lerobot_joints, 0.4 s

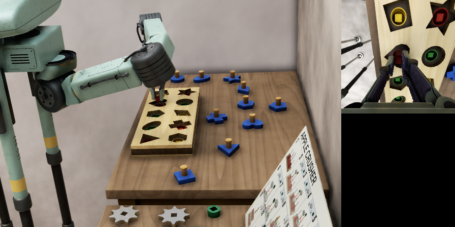R joints 26 107 -74 130 -67 91 13, 476 233 73, 0 0 -100, 100 6 0, 16. Torso joints 590. Base. Camera 830 -1421 751, -17 90 -41, 99 15 -8
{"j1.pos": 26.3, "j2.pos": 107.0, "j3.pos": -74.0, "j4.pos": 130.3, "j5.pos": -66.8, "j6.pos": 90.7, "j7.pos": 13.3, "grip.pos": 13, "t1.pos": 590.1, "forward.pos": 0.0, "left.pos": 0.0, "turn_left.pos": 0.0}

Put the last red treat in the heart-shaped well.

{"j1.pos": 26.2, "j2.pos": 106.3, "j3.pos": -75.9, "j4.pos": 131.2, "j5.pos": -68.5, "j6.pos": 89.5, "j7.pos": 13.7, "grip.pos": 10, "t1.pos": 590.1, "forward.pos": -0.2, "left.pos": -0.1, "turn_left.pos": 0.0}
